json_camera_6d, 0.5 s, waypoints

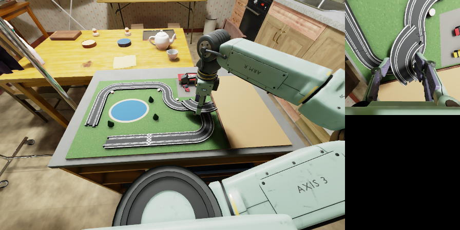R 116 -43 556, 1 61 79, 22 -77 60, 59. Base. Head -4 52. Camera 1329, 0 -61 -79
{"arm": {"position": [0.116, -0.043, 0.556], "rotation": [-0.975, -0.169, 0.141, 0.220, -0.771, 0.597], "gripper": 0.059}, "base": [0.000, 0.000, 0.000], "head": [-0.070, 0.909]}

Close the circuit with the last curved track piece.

{"arm": {"position": [-0.074, -0.003, 0.526], "rotation": [-0.913, -0.322, 0.250, 0.408, -0.720, 0.562], "gripper": 0.052}, "base": [0.000, 0.000, 0.000], "head": [-0.068, 0.909]}
